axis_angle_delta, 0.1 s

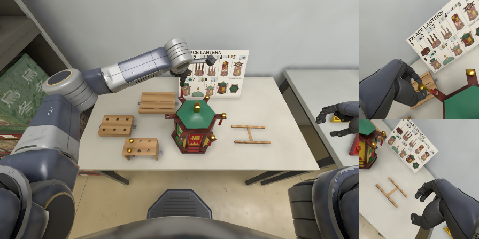R 343 -507 333, 0 1 -100, 97 25 0, 36, tips 14 21 124, 24 72 125, 6 72 125, -9 40 66, -21 39 60. L 583 -13 312, 0 0 -100, -100 0 0, 7, tips 16 -31 124, 15 -62 125, 7 -45 63, -10 -42 56, -22 -42 51. Base. Head 0 57. Camera 103 -2 754, 54 0 -84, 0 -100 0

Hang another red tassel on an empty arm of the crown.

right position: 0.0 0.0 0.0; gripper: 3.6; thumb: 0.0 0.0 0.0; ring: 0.0 0.0 0.0; little: 0.1 0.0 0.0
left position: -0.1 0.1 -0.4; gripper: 0.0; thumb: 0.1 -1.1 -0.3; index: 0.1 1.0 -0.3; middle: 0.0 0.0 0.0; ring: 0.0 0.0 0.0; little: 0.1 0.1 0.0
base: 0.0 0.0 0.0
head: 0.1 -0.1
